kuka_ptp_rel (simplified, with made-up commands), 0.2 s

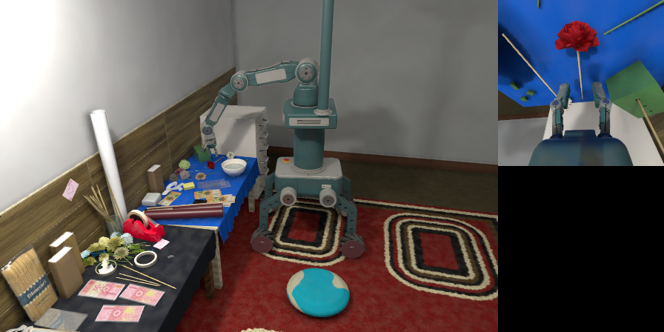R joints 6 93 55 -22 36 117, 589 -105 75, -5 -21 -98, 97 -25 0, 32. Base. Camera 43 1953 1034, 14 -89 -44, -99 -14 -4

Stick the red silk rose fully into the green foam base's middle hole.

PTP_REL {A1 0.18, A2 1.77, A3 -1.87, A4 0.03, A5 0.10, A6 -0.15}
GRIP(17.8)
